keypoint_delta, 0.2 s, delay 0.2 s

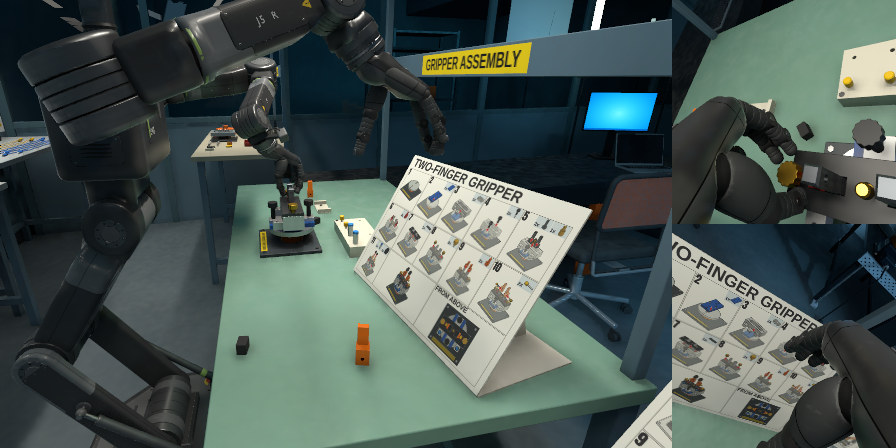R 93 101 607, 0 100 0, 98 0 20, 96, tips 15 -12 123, 21 106 124, 4 106 125, -13 107 122, -28 104 102. L -132 297 1056, 0 100 0, -67 0 -74, 30, tips 15 -24 124, 24 -69 126, 6 -69 125, -10 -40 65, -21 -40 59. Base. Camera 429, 0 35 94, 100 0 0

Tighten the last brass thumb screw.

R500499500t500500500 L499499500519501520479501480t502471491i498516496m500515496r500500499l500500499 B500500500
